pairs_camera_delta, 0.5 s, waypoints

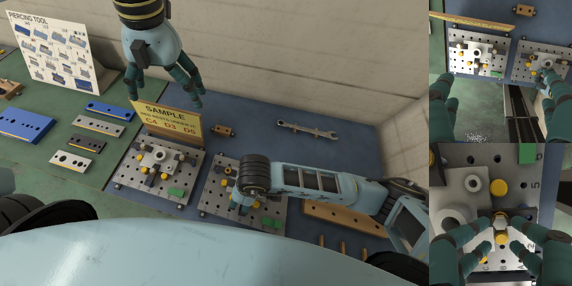R 85 173 559, 0 49 87, -33 82 -46, 25, tips 18 -21 131, 19 20 131, -19 20 131, -19 -20 131. L -95 -103 351, 0 49 87, 99 13 -7, 112, tips 19 66 131, 19 -66 131, -19 -66 131, -19 66 131. Base. Camera 653, 0 -49 -87

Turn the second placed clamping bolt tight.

R: position x=+6 y=+17 z=-10 rotation rx=+0.1 ry=-33.7 rz=-60.5 grip=+1 thumb thumb_x=+0 thumb_y=-1 thumb_z=+0 index index_x=+0 index_y=+0 index_z=+0 middle middle_x=+0 middle_y=+0 middle_z=+0 ring ring_x=+0 ring_y=+0 ring_z=+0 | L: position x=+0 y=+0 z=+0 | base forward=+0 left=+0 turn_left=+0.0
